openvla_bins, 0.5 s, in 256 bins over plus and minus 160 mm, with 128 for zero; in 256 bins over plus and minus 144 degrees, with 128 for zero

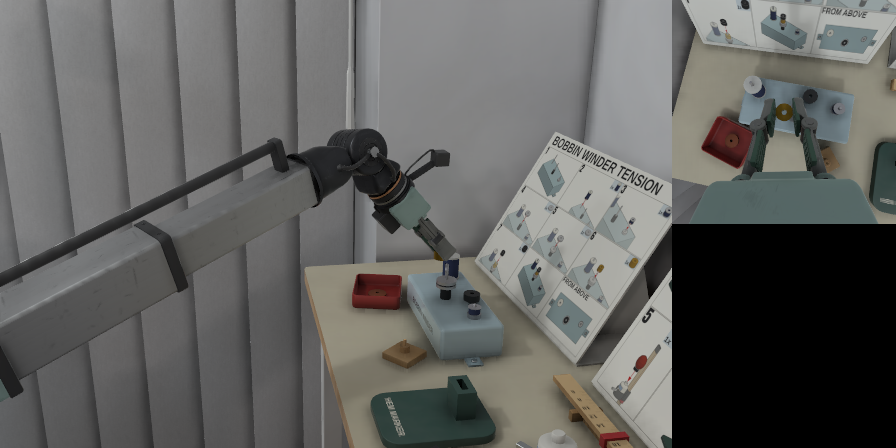R 171 36 1223, 62 63 47, 36 31 -88, 21. Base. Camera 576, 0 -94 -33

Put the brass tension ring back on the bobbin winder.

130 130 124 128 128 128 0 128 128 128
